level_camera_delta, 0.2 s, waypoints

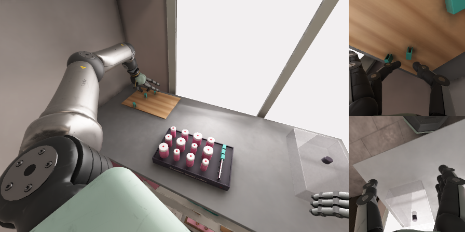R 451 440 58, 0 100 0, -76 0 65, 126, tips 0 -75 145, 23 74 147, 0 74 147, -23 74 147. L -204 518 795, 16 94 30, -99 15 5, 24, tips 0 22 145, 23 -101 131, 0 -20 146, -23 -102 129. Base. Head 40 44. Camera 589, 0 69 72, 100 0 0

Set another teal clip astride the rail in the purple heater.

R500500500500500500500 L501500498500500500501t500500500i500497497m500501500r500500500
